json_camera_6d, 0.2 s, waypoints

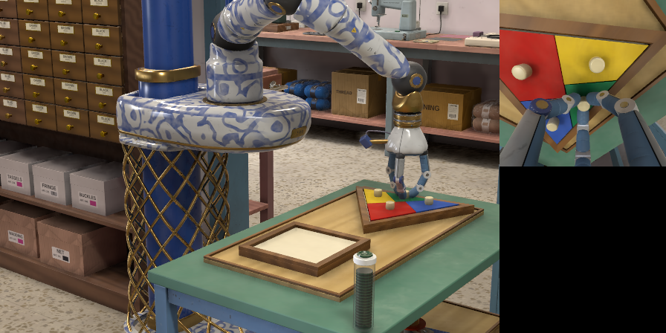R 342 56 1842, 1 97 25, 48 -22 85, 12, tips 0 -12 146, 12 7 146, -14 8 146. Base. Camera 578, -1 -97 -26
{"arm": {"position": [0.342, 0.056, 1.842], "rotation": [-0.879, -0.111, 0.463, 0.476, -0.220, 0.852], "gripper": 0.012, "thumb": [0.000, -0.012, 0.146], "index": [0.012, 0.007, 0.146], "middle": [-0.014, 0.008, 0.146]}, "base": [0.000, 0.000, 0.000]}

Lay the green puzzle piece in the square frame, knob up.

{"arm": {"position": [0.343, 0.052, 1.841], "rotation": [-0.880, -0.111, 0.463, 0.476, -0.220, 0.852], "gripper": 0.000, "thumb": [0.000, 0.000, 0.140], "index": [-0.001, 0.000, 0.138], "middle": [0.002, -0.001, 0.138]}, "base": [0.000, 0.000, 0.000]}
